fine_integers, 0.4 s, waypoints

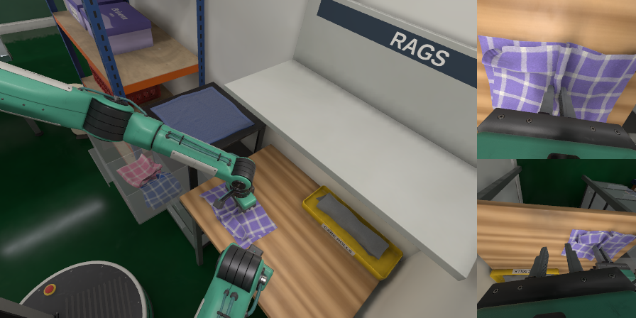R 642 -198 914, 37 22 -91, -51 86 0, 32. L 713 9 815, 7 1 -100, -15 99 0, 11. Base. Camera 464 -350 1575, 34 56 -76, 90 -42 9
64169,-19799,91392,-7246,26152,1581,3183,71323,928,81471,-2374,30585,87,1118,0,0,0

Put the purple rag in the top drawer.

64181,-19815,91360,-7246,26154,1580,3183,70463,1007,81492,-2431,30561,159,2171,-4,-3,0
